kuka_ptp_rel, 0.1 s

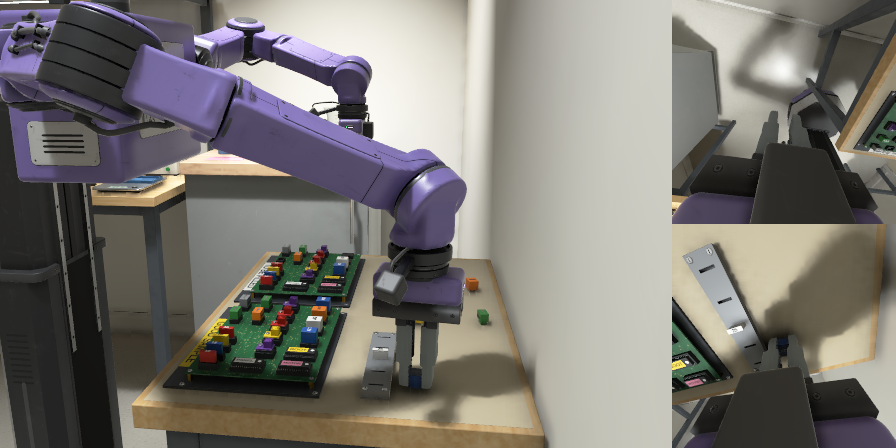R joints 94 52 62 80 -61 -78 -34, 558 -346 19, 0 0 -100, 99 -13 0, 14. L joints 163 75 7 123 71 87 -171, 402 365 128, 1 0 -100, 0 -100 0, 19. Torso joints 746. Base. Camera 560 -996 357, -14 96 -24, 99 14 -1

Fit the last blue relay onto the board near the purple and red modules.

R: PTP_REL {A1 0.93, A2 0.39, A3 0.00, A4 0.65, A5 0.46, A6 -0.93, A7 0.48}
R: GRIP(0.2)
L: PTP_REL {A1 0.15, A2 0.06, A3 -0.13, A4 0.03, A5 -0.06, A6 0.04, A7 -0.02}
